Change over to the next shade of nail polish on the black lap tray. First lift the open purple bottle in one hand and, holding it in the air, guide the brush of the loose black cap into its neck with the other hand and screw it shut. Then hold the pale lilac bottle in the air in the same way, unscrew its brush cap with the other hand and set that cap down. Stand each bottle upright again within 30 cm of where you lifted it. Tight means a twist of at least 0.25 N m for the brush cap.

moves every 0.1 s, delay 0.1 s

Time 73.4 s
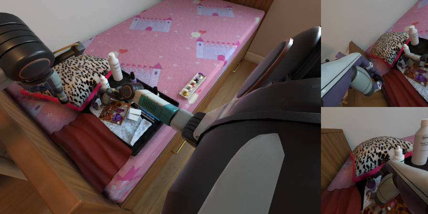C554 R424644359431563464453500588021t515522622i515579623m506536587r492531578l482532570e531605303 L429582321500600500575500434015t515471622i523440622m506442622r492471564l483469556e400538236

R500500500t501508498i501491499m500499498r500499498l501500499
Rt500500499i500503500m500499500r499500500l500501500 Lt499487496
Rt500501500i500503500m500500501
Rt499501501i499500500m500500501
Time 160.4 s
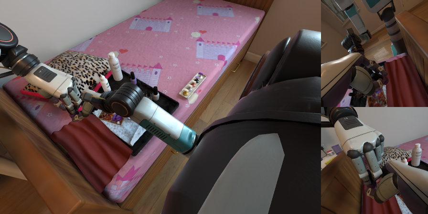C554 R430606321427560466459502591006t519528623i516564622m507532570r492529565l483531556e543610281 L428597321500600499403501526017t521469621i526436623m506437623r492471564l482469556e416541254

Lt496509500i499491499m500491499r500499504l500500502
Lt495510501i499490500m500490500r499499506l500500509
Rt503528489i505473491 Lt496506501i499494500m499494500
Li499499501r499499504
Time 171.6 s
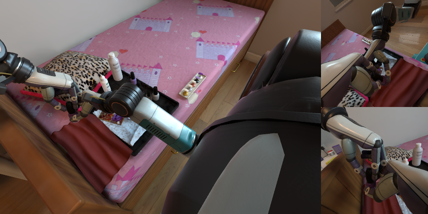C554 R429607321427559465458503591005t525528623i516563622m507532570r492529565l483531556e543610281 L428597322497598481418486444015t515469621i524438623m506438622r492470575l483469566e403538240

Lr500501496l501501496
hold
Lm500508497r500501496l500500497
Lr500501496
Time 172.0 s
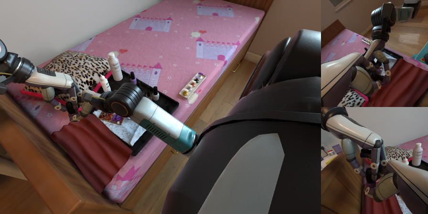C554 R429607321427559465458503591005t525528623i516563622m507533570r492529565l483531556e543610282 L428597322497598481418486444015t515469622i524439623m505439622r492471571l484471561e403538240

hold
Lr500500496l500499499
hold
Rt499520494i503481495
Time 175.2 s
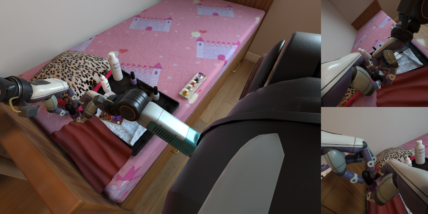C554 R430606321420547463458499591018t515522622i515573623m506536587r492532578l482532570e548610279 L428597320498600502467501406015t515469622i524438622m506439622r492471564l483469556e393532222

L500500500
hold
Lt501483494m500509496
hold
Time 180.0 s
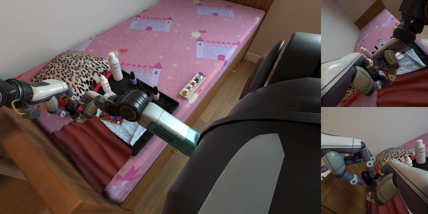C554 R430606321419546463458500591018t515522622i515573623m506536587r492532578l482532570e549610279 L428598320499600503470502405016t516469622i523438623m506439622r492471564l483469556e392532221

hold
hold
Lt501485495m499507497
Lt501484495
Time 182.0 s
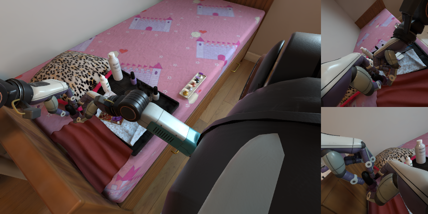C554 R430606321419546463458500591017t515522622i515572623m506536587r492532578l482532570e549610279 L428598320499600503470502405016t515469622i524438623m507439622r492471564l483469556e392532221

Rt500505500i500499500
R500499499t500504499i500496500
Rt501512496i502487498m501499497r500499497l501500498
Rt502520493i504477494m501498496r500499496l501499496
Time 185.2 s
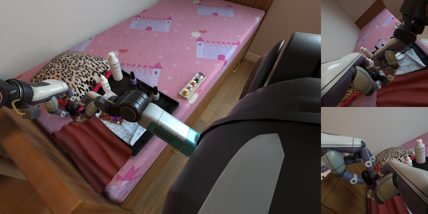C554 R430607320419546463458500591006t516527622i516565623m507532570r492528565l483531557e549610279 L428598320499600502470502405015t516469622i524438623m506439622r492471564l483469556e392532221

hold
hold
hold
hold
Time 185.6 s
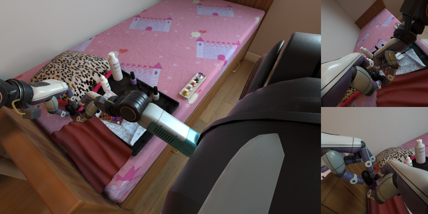C554 R430607320419546463458500591006t516527622i516565623m507532570r492528565l483531557e549610279 L428598320499600502470502405015t515469622i524438623m506439622r492471564l483469556e392532221

hold
Rt502525491i504476492
R501498499
hold
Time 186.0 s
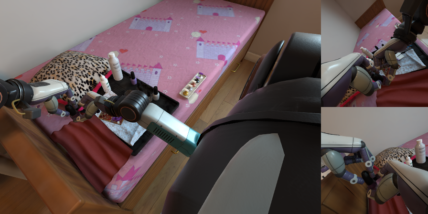C554 R430607321419546463458500591006t516527622i517565623m507532570r492528565l483531557e549610279 L428597320499600502470502405015t516469622i524438623m506440622r492471564l483469556e392532221

hold
Lt497482493i498509497
hold
hold
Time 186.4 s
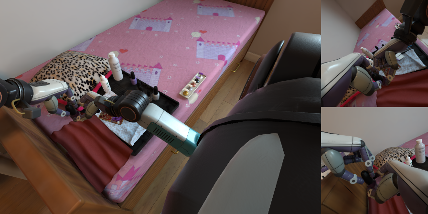C554 R430607321419546463459500591005t516530622i522567623m507532570r492528565l483531557e549610279 L429597320499600503470502405015t517470622i524438623m506440621r492471564l483469556e392532221

hold
hold
Lt497482493i499509498m500506498
hold
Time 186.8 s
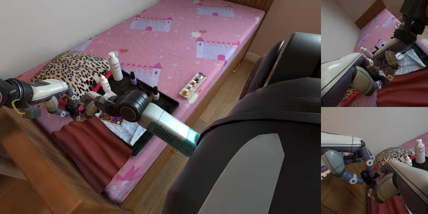C554 R430607321419546463459500591005t516530622i522567623m507532570r492528565l483531557e549610279 L429597320499600503470502405015t516470622i523439622m506440621r492471564l483469556e392532221

hold
hold
hold
Lt496482494
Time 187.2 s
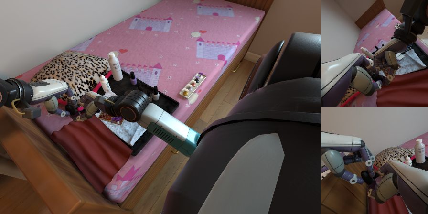C554 R430607321419546463459500591005t516530622i522567623m507532570r492528565l483531557e549610279 L429597320499600503470502405015t516470622i523439623m506440621r492471564l483469556e392532221

hold
Rt502520493i498474492
Rt501509498i498489498r500500499
Rt500500499i501500500r500500499
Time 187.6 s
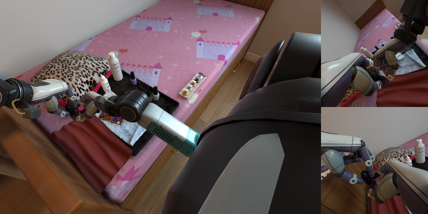C554 R430607321419546463459500591005t516530622i521567623m507532570r492528565l483531557e549610279 L429597320499600503470502405016t516470622i523439623m506440621r492471564l483469556e392532221

Rt500499500i501500500r499500500
Ri502501500r499500500
Rt500500499r500500499
Rt500499500i501502500r500500499 Lt501489497i499505499m500507498
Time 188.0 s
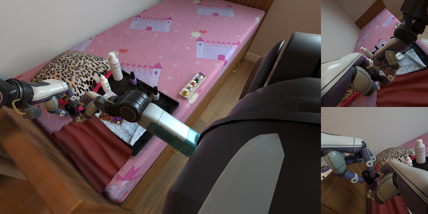C554 R430606320419546463458500591008t516527622i522568624m507532570r492528565l483531557e549610279 L428598320499600503470502405015t511469622i524439622m506438622r492471564l483469556e392532221

Lt503489497m500507497
Rt500499500 Lt504489497
R500500500t500498500i497501500m500501507r500500503l500500505
Ri496500500m500502509
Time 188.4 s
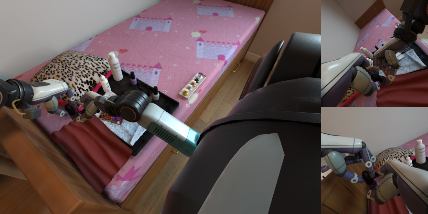C554 R430606320419546463458500591010t516526622i523570624m507532570r492528565l483531557e549610279 L428598320499600503470502405016t511470622i523440622m507438622r492471564l483469556e392532221

Ri495500499m500502509r499502509l500501510 Lt503487496
Rt500499500i496500499m499503509r499501506l500501506
Rt499499500m499502507r500501505
Ri498500500m500501506r500501503l500501502
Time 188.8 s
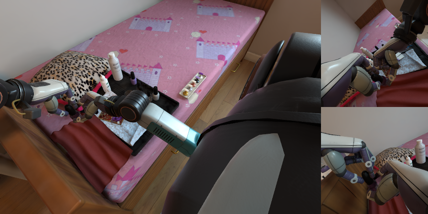C554 R430606320419546463458500591013t516525622i517570623m507535580r492530573l482531565e549610279 L428598320499600503470502405016t512470622i523439622m507439622r492471564l483469556e392532221

Rl500501502 Lt504487496
Rr500501502l500501504
Rr500501502
R499500499m500501501l500500503
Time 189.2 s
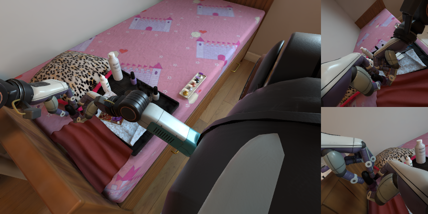C554 R430606320419546463458500591014t515524622i515570623m507536586r492531577l482532568e549610279 L428598320499600503470502405016t514470622i524439623m507439622r492471564l483469556e392532221

hold
hold
hold
Lt503486495
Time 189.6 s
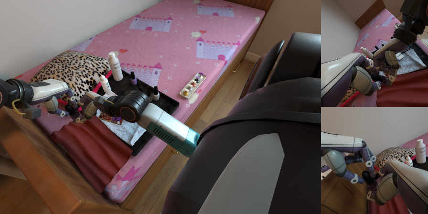C554 R430607320419546463458500591014t515524622i515570623m507536587r492531578l482532570e549610279 L428598320499600503470502405016t514470622i524439623m507439622r492471564l483469556e393532221

Lt504485495
Lm499507497
Lt503485495i499506498
R498499499 Li499507498
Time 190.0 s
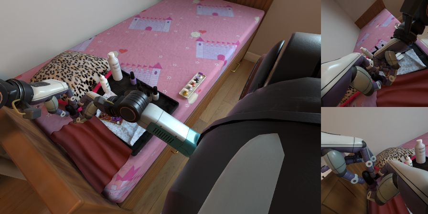C554 R429607320419546463458500591014t515524622i515570623m507537587r492531578l482532570e548610279 L428598320499600503470502405016t515470622i524439623m506439622r492471564l483469556e392532221

hold
hold
R501500501 Lt501485495
Li498508498
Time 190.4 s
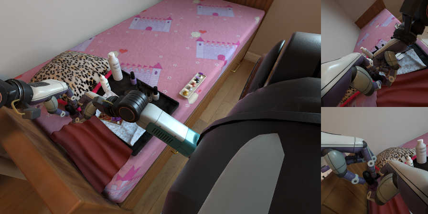C554 R429606320419546463458500591014t515524622i515570623m507537587r492531578l482532570e548610279 L428598320499600503470502405016t516469622i524438623m506439622r492471564l483469556e392532221

R501500500 Lt501484494m500507497
hold
hold
hold
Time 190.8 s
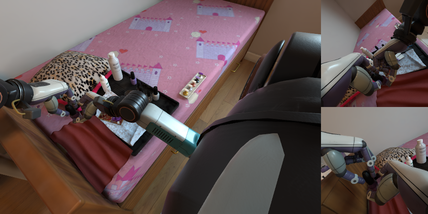C554 R429607320419546463458500591014t515524622i515570623m507537587r492531578l482532570e548610279 L428598320499600503470502405015t515469622i523438623m506439622r492471564l483469556e392532221

hold
Lt501489496i499507498m500505498
hold
hold
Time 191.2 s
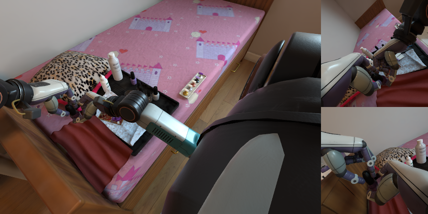C554 R429607320419546463458500591014t515524622i515570623m507537587r492531578l482532570e548610279 L428598320499600503470502405016t515469622i523438623m506439622r492471564l483469556e392532221

Lt501488496
Rt500501500i500495499
Rt500505500i500492499
Ri500494499
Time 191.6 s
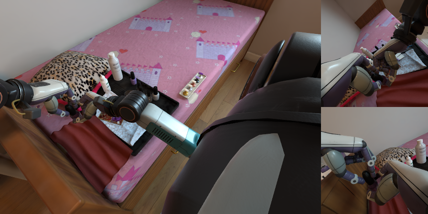C554 R429607320419546463458500591014t515524622i515569623m507537587r492531578l482532570e548610279 L428598320499600503470502405016t515470622i523438622m506439622r492471564l483469556e392532221

R501499500i500503500
Rt501506498i501495499m500499499r500500499
Rt501514495i502486497m500498496r500499496l501499497
Rt502521492i503476494l502499496
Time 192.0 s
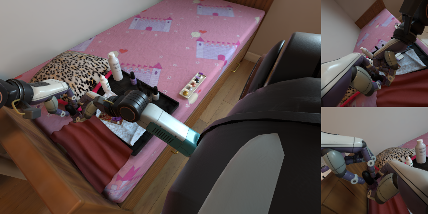C554 R429607320419546463458500591010t515527622i515568623m507536587r492531578l482532570e548610279 L428598320499600503470502405016t515469622i523438622m506439622r492471564l483469556e392532221

Rt502520493i503478494m500498496r500499496
Rm500498496r500499496l502500496
Rt502520493m500498496r500499496l501499496
Rm500499496r500499496l501499496
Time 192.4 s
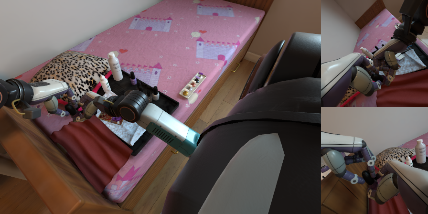C554 R429607320419546463458500591006t515528621i515565622m507534582r492530574l483531566e548610279 L428597320499600503470502405016t515470622i523438622m506439622r492471564l483469556e392532221

Rm500499496r500499496l501499496
Rm500499496r500499496 Lt501486496m500506498
Rm500499496r500499496l500500498
Rm500499496r500499496l500500498
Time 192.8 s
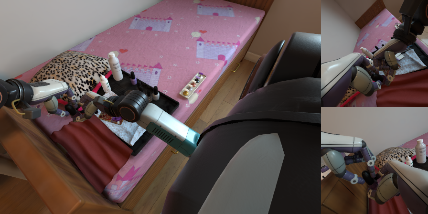C554 R429607320419546463458500591006t515528622i515565622m507533577r492529570l484530560e548610279 L428597320499600503470502405016t515469622i524438622m506439622r492471564l483469556e392532221

hold
Rm500500496r500500496l500501499
hold
R502499502
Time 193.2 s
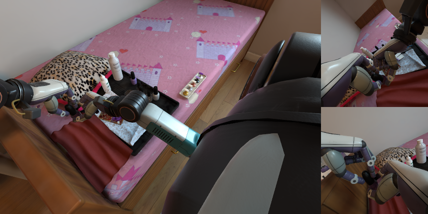C554 R429607320419546463458500591005t515528622i515565622m507532573r492528566l483530558e548610279 L428597320499600503470502405016t515469622i524438622m506439622r492471564l483469556e392532221

R503499502
Rm500500498r499501498l501500500
R501499499 Lt501485495i499508498m500508497
Lt501483494i499510498m500509496
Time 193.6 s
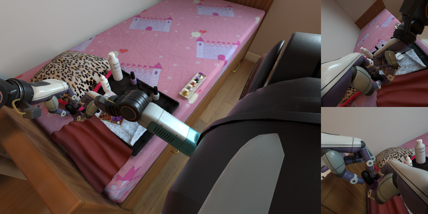C554 R430607321419546463458500591006t515528622i515565622m507532571r492528565l483531557e549610279 L429597320499600503470502405016t515469622i524438622m506439622r492471564l483469556e392532221

hold
hold
L499500499500501501500
Rt504531486i506469488m500500501 Lt503472488i497514496m499513494l500500501
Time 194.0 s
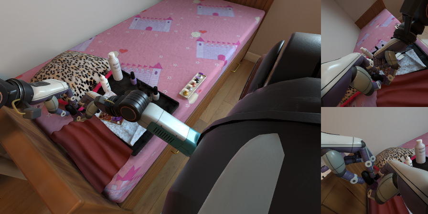C554 R430607321419546463458500591006t515528622i515565622m507532570r492529564l483531557e549610279 L429597320499600503470502405015t515469622i524439623m507439622r492471564l483469556e392532221

Rt505536482i507464484 L500500500500502500500t505464482i496518494m498517491
Rt505537482i507463484 L500500500500503500500t505464481m498518491
Ri507463484 L500500500500509500500t505462480i496522493m500519491
Rm500500499r500500498 L499500500500515501500i496525491m504513494
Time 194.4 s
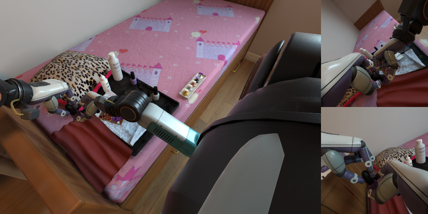C554 R430607321419546463458500591005t516529621i515565622m507532570r492529564l483531557e549610279 L429597320499600503467502406011t515467622i524437623m501444620r492471564l483469557e392532221

L499500500499518501500t503465481i495526490
Rt504537481 L500500500499519501500
Rt504540479i507462483 L501500499500519500500t496467483i495526491m499509495l501500500
L501501499499519500500t496465481m498510494e505507508
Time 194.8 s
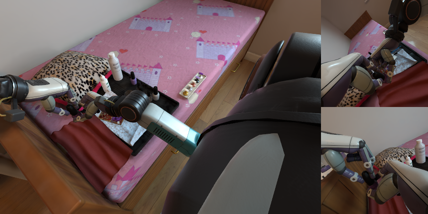C554 R430607320419546463458500591004t516527622i516561622m507532570r492529564l483531557e549610279 L428597320498600503444502417011t522467622i528437623m508445621r492471564l483469557e393535223

L501501499499519501500t495464480i493527490m498510494
Rt505543478i508461481 L501500499499517501500i502529489m499509495
L500500499499511500500t492468483i502528490m499506497
R501498501t505545477i508462480 Lt492467481i497531489m500503499
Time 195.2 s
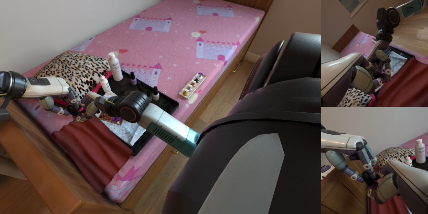C554 R430607320419546463459500591004t517527622i516560622m507532570r492529564l483531557e549610278 L429598320499600503424501435008t523465621i522433623m506450618r492472564l483469556e395539226

L499501499t492468482i498534488m500498502
R500498501 L499501498
R500498501 Lt501475487m500508496
Rt508541478i506470482 Lt507477486i498513494m500515493
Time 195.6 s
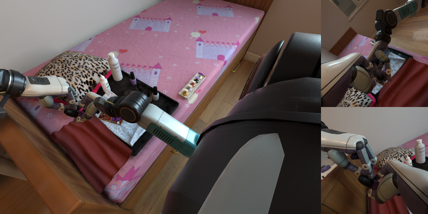C554 R429607320419546463458499591000t513534621i518551619m507532569r492529564l483531557e548610278 L428598320499600503422501438000t513453617i521449620m505447620r493472564l483469556e396540227

Lt508477486i498514494
R503499503 L500500498500504501500t508476485
Rt510543477i506472482 L500500498500510501500m501512493
R500500500500500500500t512547476 L500499500500499500500t503486490i492514494
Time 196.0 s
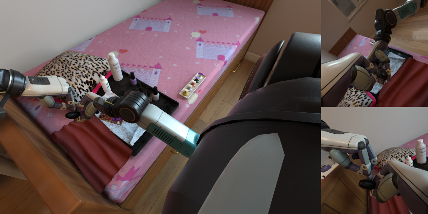C554 R429607320419546463458499591000t509531622i519546618m507532569r492529563l483531556e548610278 L428598321499600504420501440000t517444614i528447621m505455617r493472564l483469556e396540228

L499499499t503490493m500503498
Ri506473482
Lt505485491i498518492m499506497
Lt505485490i500517492m499505497
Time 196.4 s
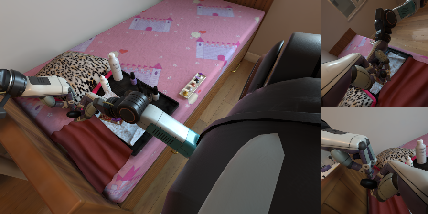C554 R429607320419546463458499591000t508534622i518549619m507532569r492529564l483531556e548610278 L428598321499600504421501439000t514442612i520448620m505458615r493472564l483469556e396540227

Lt505487491i500515493m498503497r499500498
L500499500t504494497i501511496m499499499r499501497l500500498
Lt503502501i504505498m499494502l500500497
Lt502509505i505499500m499488506r500501497
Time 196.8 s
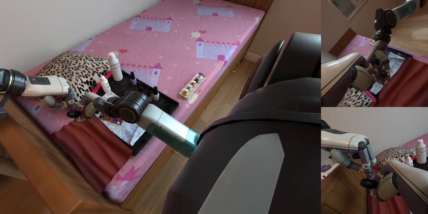C554 R429607320419546463458499591000t508534622i518549619m507532569r492529564l483531556e548610278 L428598321499600503421501439000t513444613i520450620m505460613r492472563l483469556e396540227

Lt499516508i501497501m499488506r500500499l501500500
Li501496501r500498502l501500504
Lt498514507r500498504l501500506
Lt498514506r499498505l501500507
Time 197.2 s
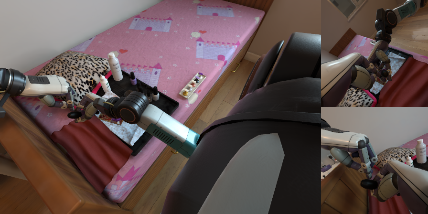C554 R429607319419546463458499591000t507534622i518548619m507532569r492529564l483531557e549610278 L428597321499600504421501439000t516445615i526448620m504453616r492472562l483469554e396540227

Lr499499504l501500506
Li502497501r499500503l500499505
Lt497515506r500500501
Li501499500
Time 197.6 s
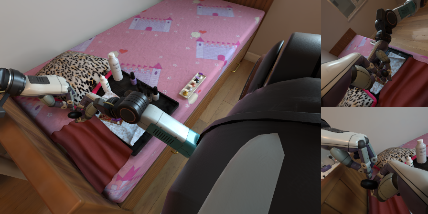C554 R429607319419546463458499591000t507534622i518548619m507532569r492529564l483531557e549610278 L428597321499600504421501439000t516445615i526448620m504453616r492471569l483469561e396540227

Li500501500m499492504
Lt496515505r500500499
hold
Li503495501
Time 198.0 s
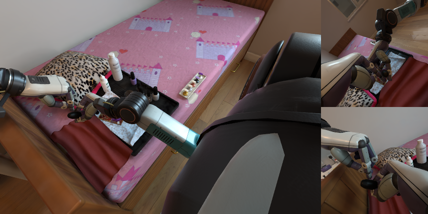C554 R429607319419546463458499591000t507534622i518548619m507532569r492529564l483531557e549610278 L428597321499600504421501439000t516445614i526449620m504454616r492470570l482469562e396540227

Lm498491504r499500500
hold
Lt495514505
Lr500500499l501500501
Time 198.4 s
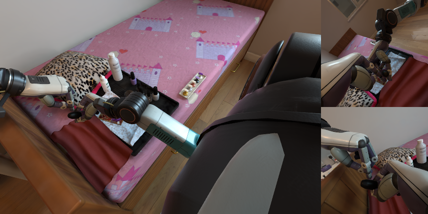C554 R429607319419546463458499591000t507534622i518548619m507532569r492529564l483531557e549610278 L428597321499600504421501439000t516446614i527449620m504453616r491470570l482469563e396540227

hold
Lt499500500i500499500m500501500
Lt503483492i498506498m500510496l501500501
Lt506470483i496512495m500517492r500500497l501500499
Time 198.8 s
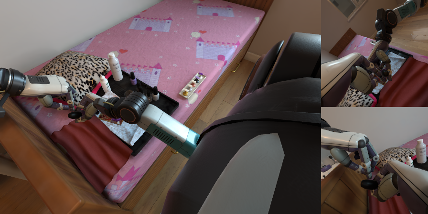C554 R429607319419546463458499591000t506535622i518548619m507532569r492529564l483531557e549610278 L428597321499600504421501439000t511459619i527448620m502445620r492470571l483469563e396540227

Lt506471482i494514494m501516492r500501496l501500497
Lt503484491i496508497m500511495l501500496
Lt498493496i499504499m496507497r500501496l501500496
Lt497500500i502504499m495502499r500500496l501500496
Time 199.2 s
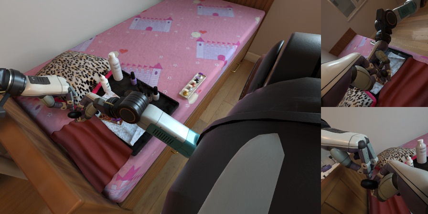C554 R429607320419546463458499591000t507535622i518549619m507532569r492529564l483531557e548610278 L428598321499600504421501439000t517447615i523448620m508450620r492471568l483469560e396540227

Lt495509503i500497501m496498501r500500496l500500496
Lt496512504i501495501m500495502r500500496l500500498
Lr500499499l501500503
L501501499i502496501m500496502r500499503l501500506
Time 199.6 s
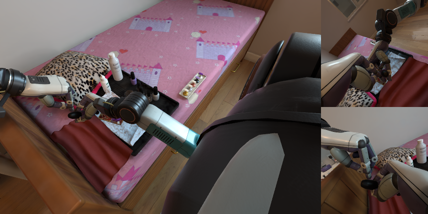C554 R429607319419546463458499591000t506535622i518548619m507532569r492529564l483531557e549610278 L428597321499600504421501439000t515449615i526450620m503450620r492471564l483469555e396540227

Lr500499504l501500506
Lr499500503l500500505
Lr499500502l500500504
R500498500 Lm500498501
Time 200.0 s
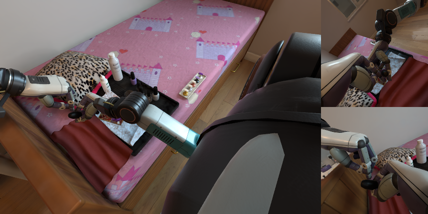C554 R429607320419546463458499591000t506535622i518548619m507532569r492529564l483531557e549610278 L428597321499600504421501439000t514452616i526449620m503449621r492470568l483469560e396540227

Lt499500500i500499501m500501500
Lt502483492i498506498m500509495
Lt505471483i496512495m499516491r500500497l501500500
Lt505472483i495513494m500516491r500501496l501500497
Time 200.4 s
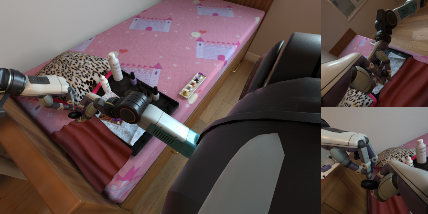C554 R429607319419546463458499591000t506535622i518548619m507532569r492529564l483531557e549610278 L428597321499600504421501439000t512455617i526450620m503448621r492470570l483469562e396540227

Lt502486492i497505498m501512494l501500496
Lt497494496i499502499m495506497r500500496l501500496
Lt498500500i503501500m496500501r500500496l501500496
Lt495508502i501496501m496496502r500500496
